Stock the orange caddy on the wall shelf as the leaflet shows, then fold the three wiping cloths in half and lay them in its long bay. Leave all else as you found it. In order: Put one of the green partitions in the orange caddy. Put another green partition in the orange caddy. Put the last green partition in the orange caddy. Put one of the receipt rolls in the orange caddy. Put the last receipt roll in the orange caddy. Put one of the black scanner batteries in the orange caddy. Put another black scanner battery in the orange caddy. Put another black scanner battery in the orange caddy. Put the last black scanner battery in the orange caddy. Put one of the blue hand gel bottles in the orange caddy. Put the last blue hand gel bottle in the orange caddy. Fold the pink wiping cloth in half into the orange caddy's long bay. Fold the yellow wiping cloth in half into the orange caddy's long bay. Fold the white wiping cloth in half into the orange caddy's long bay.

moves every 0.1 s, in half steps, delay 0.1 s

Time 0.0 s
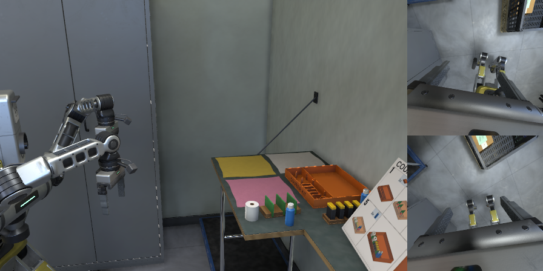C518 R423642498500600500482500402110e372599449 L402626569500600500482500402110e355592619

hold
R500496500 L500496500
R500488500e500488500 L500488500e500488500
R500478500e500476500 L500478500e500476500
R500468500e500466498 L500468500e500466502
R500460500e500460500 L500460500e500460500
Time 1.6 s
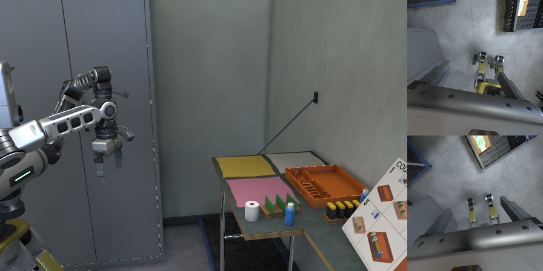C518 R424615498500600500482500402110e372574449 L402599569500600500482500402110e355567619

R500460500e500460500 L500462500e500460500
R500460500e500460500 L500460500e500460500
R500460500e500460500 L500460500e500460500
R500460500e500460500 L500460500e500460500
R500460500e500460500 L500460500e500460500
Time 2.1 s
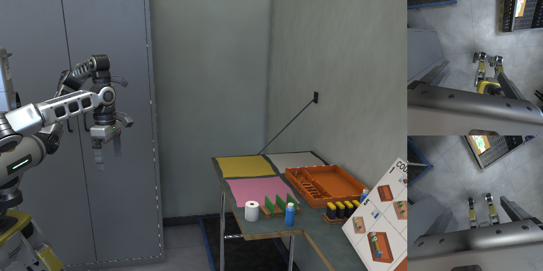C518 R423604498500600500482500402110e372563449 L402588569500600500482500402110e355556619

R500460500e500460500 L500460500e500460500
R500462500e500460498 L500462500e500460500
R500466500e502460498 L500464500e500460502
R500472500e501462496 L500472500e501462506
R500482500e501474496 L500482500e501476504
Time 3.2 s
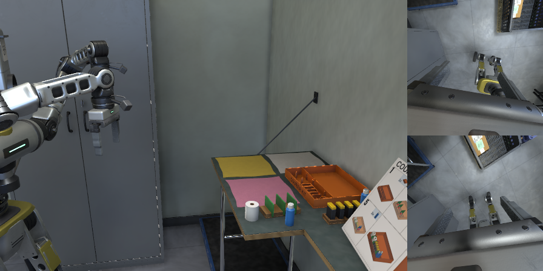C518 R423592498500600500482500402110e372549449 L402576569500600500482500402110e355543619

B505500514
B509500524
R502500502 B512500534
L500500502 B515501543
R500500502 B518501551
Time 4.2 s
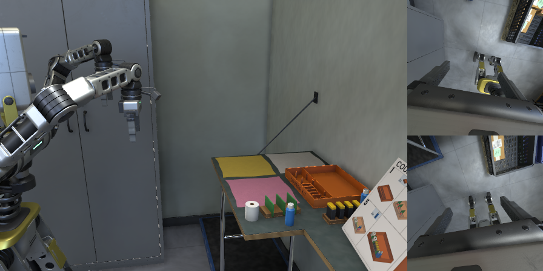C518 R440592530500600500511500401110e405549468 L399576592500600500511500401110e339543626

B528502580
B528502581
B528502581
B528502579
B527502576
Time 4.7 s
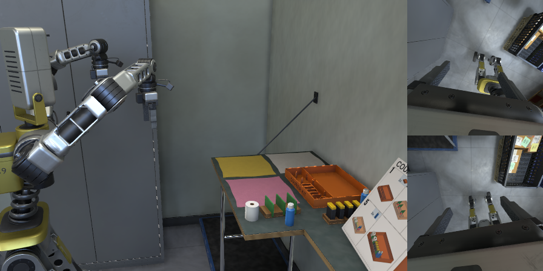C518 R446592567500600500541500409110e431549497 L388576614500600500540500409110e321543629

B525502572
B523502567
B521501561
B519501554
B516501546
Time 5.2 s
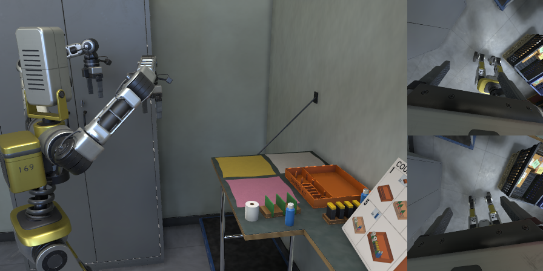C518 R442592600500600500563500423110e446549528 L374576629500600500563500422110e305543626

B513500538
R500498498 L500500500 B510500529
B506500519
R502500498 B503500508
L502500498 B504500498
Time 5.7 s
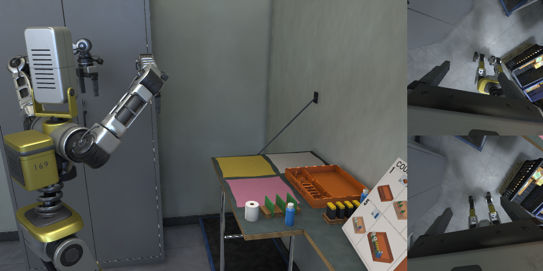C518 R437592615500600500573500432110e451549545 L366576635500600500573500431110e298543623

B512500486
B523499473
R506502503 B535499460
R506502501 L506500503 B544498450
R504502499 B552497441
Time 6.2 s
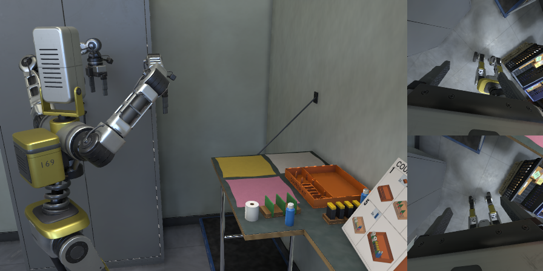C518 R449592615500600500568500427110e458549544 L379576641500600500568500426110e311543633

B558497434
L504500499 B563496428
R502500500 B565495424
B566495423
B564496425
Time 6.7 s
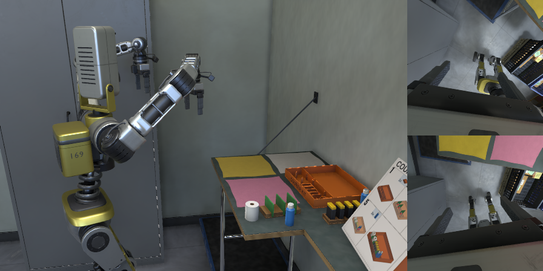C518 R491592610500600500547500412110e482549539 L430576653500600500547500412110e362542663

B561496429
B557496435
B550497442
B542498451
B532499462
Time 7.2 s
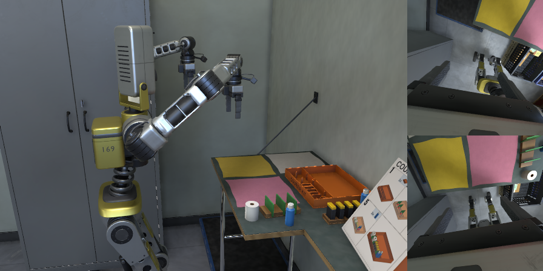C518 R532592594499600500523500403110e504549528 L484576651500600500523500403110e420542678

L494500501 B522499474
R496498503 B511500487
hold
hold
hold
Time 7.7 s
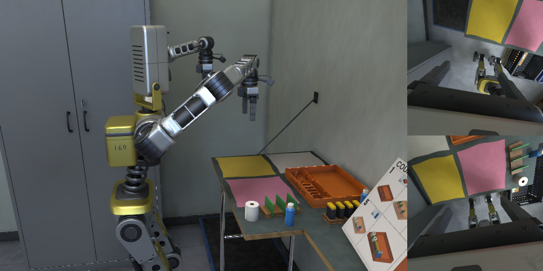C518 R543592587499600500515500401110e510549524 L500576647500600500514500401110e440542680

R502502500
R502502500 L502500500
hold
hold
hold
hold
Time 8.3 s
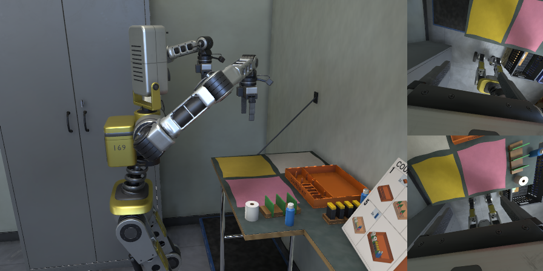C518 R543592587500600500515500401110e510549524 L500576648500600500514500401110e439542680

B503500500
B510500500
B515500500
B511500500
hold
B500500500
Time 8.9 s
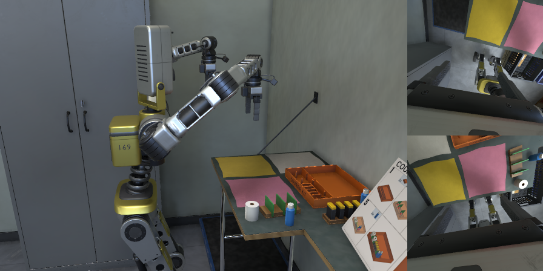C518 R548592588499600500515500401110e515549525 L505576649500600500514500401110e444542681

B501500500
B503500500
B505500500
B506500500
B506500500
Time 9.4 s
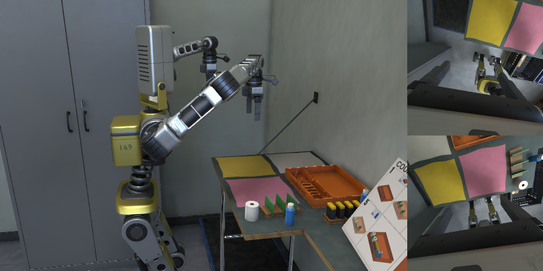C518 R549592588500600500515500401110e516549525 L506576649500600500514500401110e445542681

B507500500
B508500500
B509500499
B509500499
B509500500
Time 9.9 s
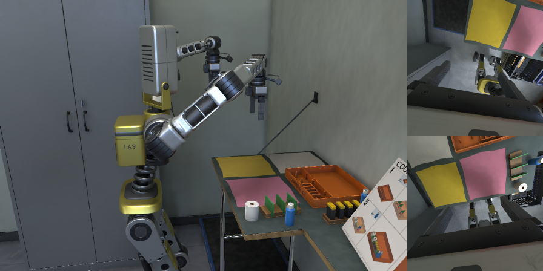C518 R553592589500600500515500401110e520549525 L510576649500600500514500401110e449542681

B510500500
B511500500
B511500500
B510500500
B510500500
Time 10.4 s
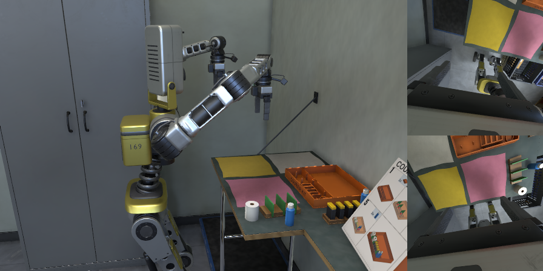C518 R558592589500600500515500401110e525549526 L515576650500600500514500401110e454542682

B511500500
B511500500
B510500500
B510500500
B509500500
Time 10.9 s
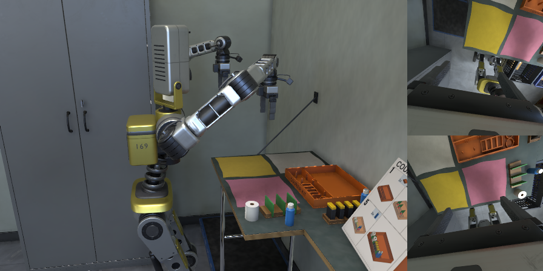C518 R564592590500600500515500401110e531549527 L521576651500600500514500401110e460542683

B509500499
B508500499
B507500500
B506500500
B506500500
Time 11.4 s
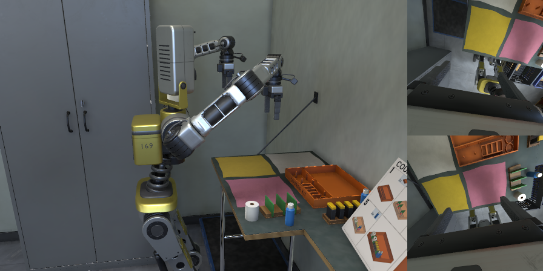C518 R568592591500600500514500401110e535549527 L525576651500600500514500401110e465542684

B505500500
B504500500
hold
B501500500
hold
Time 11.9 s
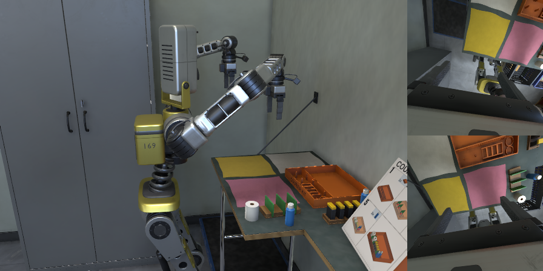C518 R571592591500600500514500401110e538549528 L528576652500600500514500401110e467542684

hold
B501500500
hold
B502500500
hold
B502500500
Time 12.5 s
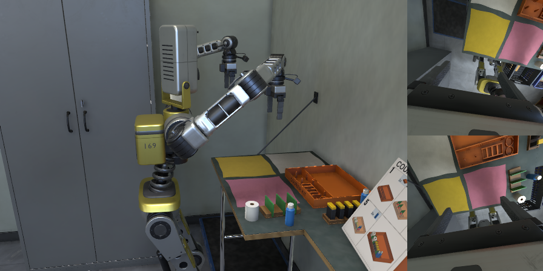C518 R571592591500600500514500401110e538549528 L528576652500600500514500401110e468542684

B502500500
B503500500
B503500500
B504500500
B504500500
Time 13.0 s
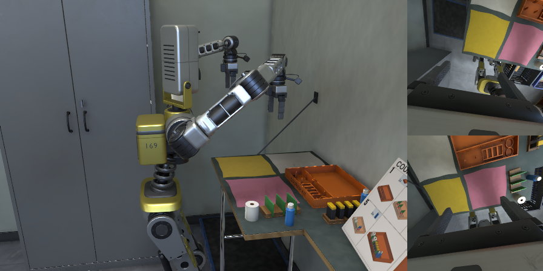C518 R572592591500600500514500401110e539549528 L530576652500600500514500401110e469542684

B504500500
B504500500
B504500500
B504500500
B505500500
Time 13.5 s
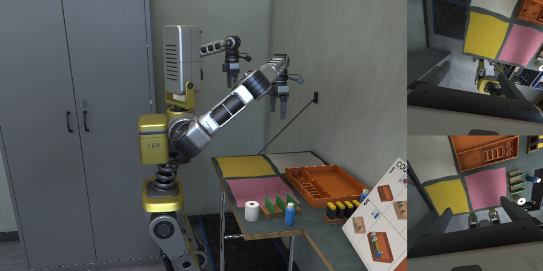C518 R575592591500600500514500401110e542549528 L532576652500600500514500401110e471542685

B505500500
B505500500
B505500500
B505500500
B499500500
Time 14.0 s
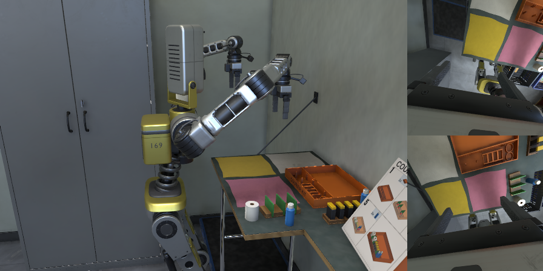C518 R577592592500600500514500401110e544549529 L534576653500600500514500401110e474542685

hold
hold
hold
hold
hold
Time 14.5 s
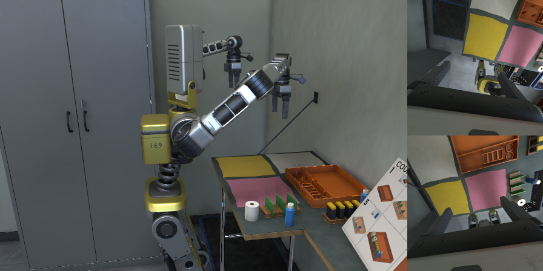C518 R577592592500600500514500401110e544549529 L534576652500600500514500401110e473542685

hold
hold
hold
hold
hold
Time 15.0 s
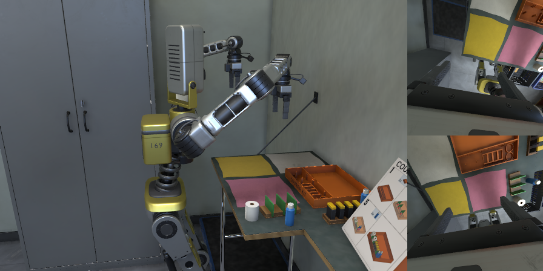C518 R577592592500600500514500401110e544549529 L534576652500600500514500401110e473542685

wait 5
B498500500
B495500500
B494500500
B496500500
B501500499
B503500493
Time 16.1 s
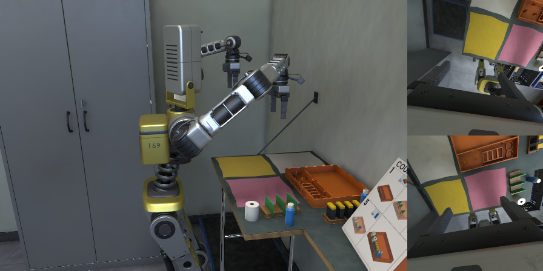C518 R575592591500600500514500401110e542549528 L532576652500600500514500401110e471542685

B502500483
B499500471
B499500461
R500500498 L500500498 B499500452
B499500443
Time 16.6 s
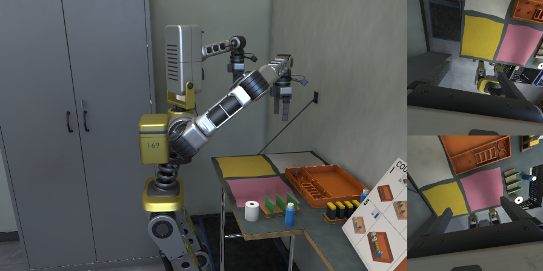C518 R576592583500600500507500400110e538549522 L538576647500600500506500400110e481542684

R502500498 L502500498 B498500436
B498500430
R498500498 B498500425
B498500422
B498500421
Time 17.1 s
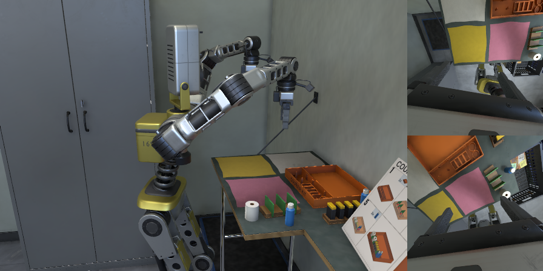C518 R573592555500600500482500402110e522549506 L552576626500600500482500402110e505542677

L500500500 B498500421
B498500422
B498500425
B498501430
B498501437
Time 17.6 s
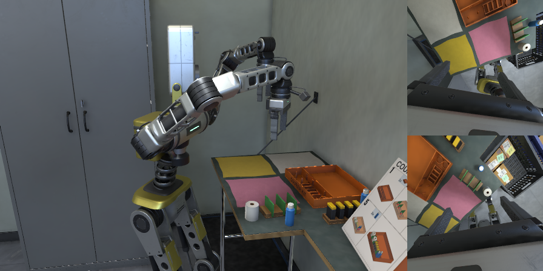C518 R561592524500600500454500411110e497549492 L562576599500600500454500411110e532542660

B499500444
B499500452
B499500461
L500500502 B499500471
B500500482
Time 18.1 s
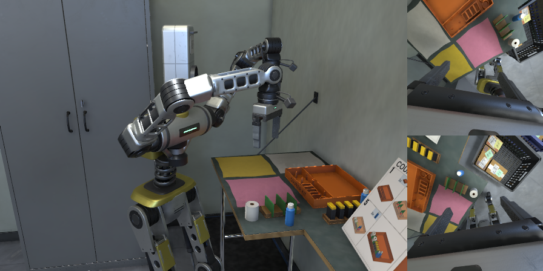C518 R548592506500600500437500422110e479549488 L564576579500600500437500422110e546542646

R502500502 L500500502
hold
B502500501
B504500500
B505500499
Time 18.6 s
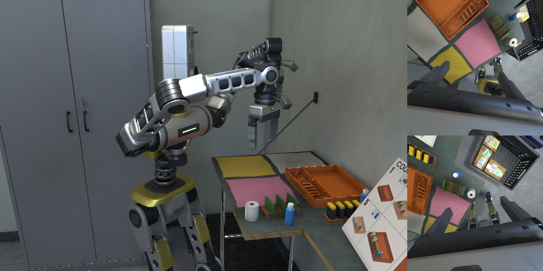C518 R546592504500600500435500424110e477549487 L564576576500600500434500424110e549542643

B506500499
B507500500
B508500500
B509500500
B510500500
